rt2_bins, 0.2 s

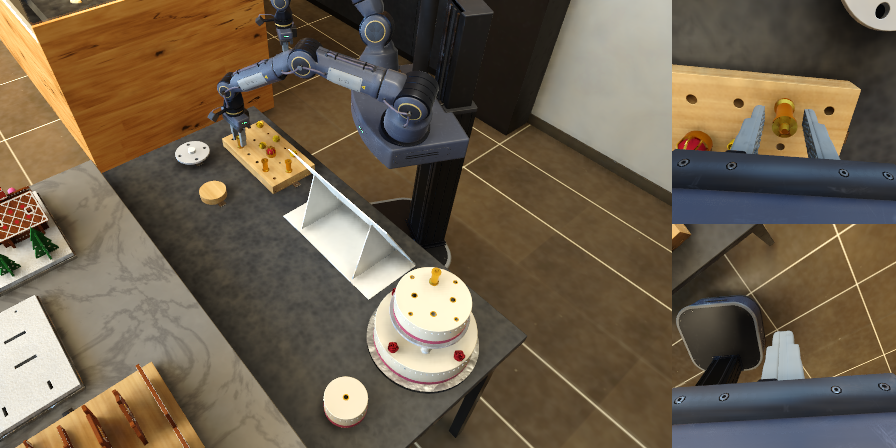R 353 -419 203, 0 0 -100, 0 -100 0, 0. L 579 -118 69, 0 0 -100, 45 -89 0, 39. Base. Camera 567 1359 1235, -15 -65 -75, -97 22 0

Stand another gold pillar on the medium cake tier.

0 128 128 128 128 128 128 254 128 128 128 128 128 128 249 128 128 128
